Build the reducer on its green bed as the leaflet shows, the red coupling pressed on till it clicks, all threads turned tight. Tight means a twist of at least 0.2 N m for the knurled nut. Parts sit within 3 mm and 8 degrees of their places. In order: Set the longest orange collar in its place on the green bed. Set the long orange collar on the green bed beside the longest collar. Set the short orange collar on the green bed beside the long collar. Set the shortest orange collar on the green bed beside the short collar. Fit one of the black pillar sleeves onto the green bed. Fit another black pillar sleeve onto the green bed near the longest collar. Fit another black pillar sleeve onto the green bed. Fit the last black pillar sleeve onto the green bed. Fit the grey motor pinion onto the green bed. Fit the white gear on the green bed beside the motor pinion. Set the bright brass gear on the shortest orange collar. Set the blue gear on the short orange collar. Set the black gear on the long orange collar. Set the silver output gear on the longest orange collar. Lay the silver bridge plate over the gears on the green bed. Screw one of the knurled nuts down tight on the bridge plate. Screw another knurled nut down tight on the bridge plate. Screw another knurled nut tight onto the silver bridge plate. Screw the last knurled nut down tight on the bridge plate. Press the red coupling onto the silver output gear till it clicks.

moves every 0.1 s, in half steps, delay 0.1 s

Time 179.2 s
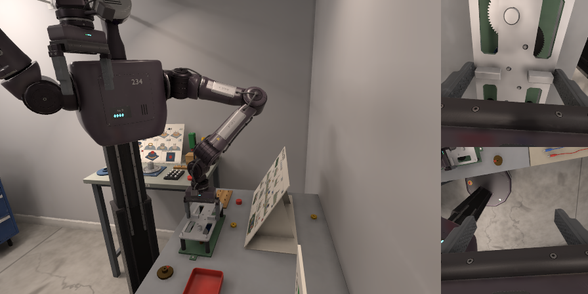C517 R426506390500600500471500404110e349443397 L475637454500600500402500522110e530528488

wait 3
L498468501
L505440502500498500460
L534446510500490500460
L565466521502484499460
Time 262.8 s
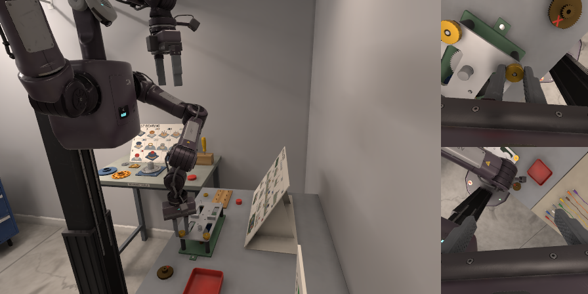C517 R465506419500600500554500416110e409443366 L458636430500600500405500469024e470542498

L496500501500544500500
L496500501500572500500e511472489
L496500501498596501500
L496500501498608501500
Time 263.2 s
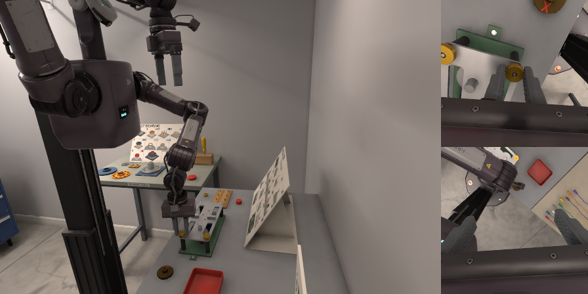C517 R465506420500600500554500416110e409443366 L458636430500600500401500511024e471539497

L496500501500610500500
L496500501500608500500e508458477
L496500501500608500500
L496500501500610500500e503482490
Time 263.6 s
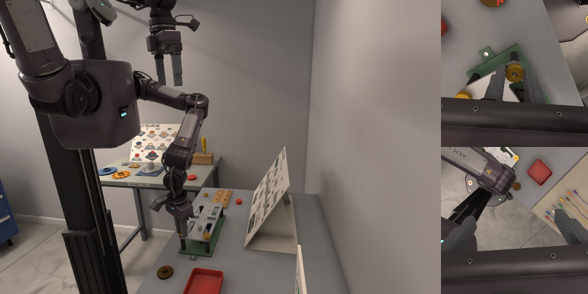C517 R465506420500600500554500416110e409443366 L458636430500600500441500581024e473531493

L496500501500610500500e500500500
L496500501499610503500e500502500
L496500501501608502500e500500500
L496500501500608500500e500502500
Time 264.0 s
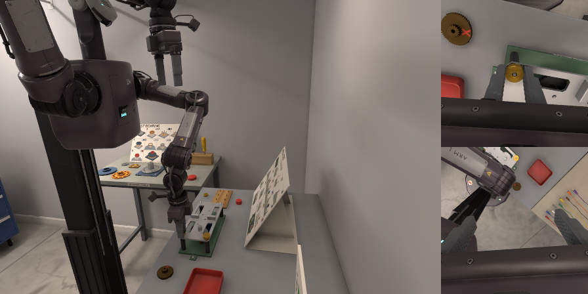C517 R465506419500600500554500416110e409443366 L458636430500600500521500598024e473528491

L496500501500610500500e499504503
L496500501500610500500e499504503
L498500501498608501500e501500502
L498500501499608503500e501500502
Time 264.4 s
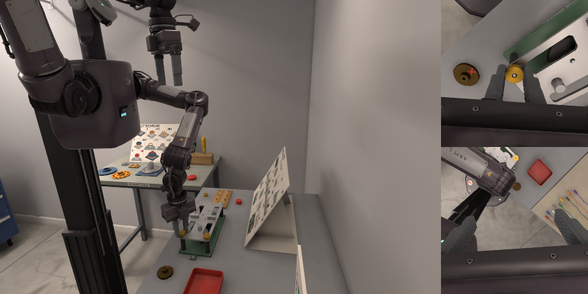C517 R465506420500600500554500416110e409443366 L458636430500600500586499551023e473528491

L498500501500606500500e499504503
L498500501500582500500
L498498501500462500500e500500500
hold
